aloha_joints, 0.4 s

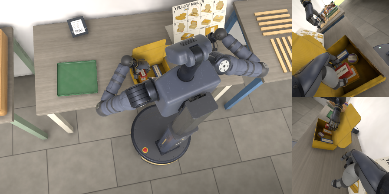R joints -41 59 34 138 85 -68 -31, 302 -298 178, -2 0 -100, 56 83 -1, 49, tips 15 3 125, 15 90 126, 6 44 74, -10 40 66, -21 39 60. L joints 16 33 -40 123 61 -81 -38, 333 60 89, 0 0 -100, 6 100 0, 40, tips 16 -17 125, 21 -72 125, 4 -72 125, -13 -71 122, -28 -90 109. Torso joints 742. Base. Camera -282 426 1534, 29 -20 -94, -42 -90 6
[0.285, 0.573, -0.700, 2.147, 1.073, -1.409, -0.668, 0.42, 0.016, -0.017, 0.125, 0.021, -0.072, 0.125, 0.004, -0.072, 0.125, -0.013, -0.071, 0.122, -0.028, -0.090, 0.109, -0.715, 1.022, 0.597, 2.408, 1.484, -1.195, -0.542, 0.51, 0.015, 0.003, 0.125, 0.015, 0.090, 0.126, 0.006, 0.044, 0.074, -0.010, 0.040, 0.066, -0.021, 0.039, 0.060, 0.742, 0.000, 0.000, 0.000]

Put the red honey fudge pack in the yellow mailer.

[0.232, 0.574, -0.731, 2.064, 1.035, -1.318, -0.755, 0.26, 0.015, -0.026, 0.124, 0.021, -0.066, 0.124, 0.004, -0.069, 0.124, -0.012, -0.070, 0.122, -0.028, -0.090, 0.109, -0.715, 1.022, 0.597, 2.409, 1.484, -1.195, -0.541, 0.51, 0.015, 0.003, 0.125, 0.015, 0.091, 0.126, 0.006, 0.044, 0.074, -0.010, 0.040, 0.066, -0.021, 0.039, 0.060, 0.742, 0.000, 0.000, 0.000]
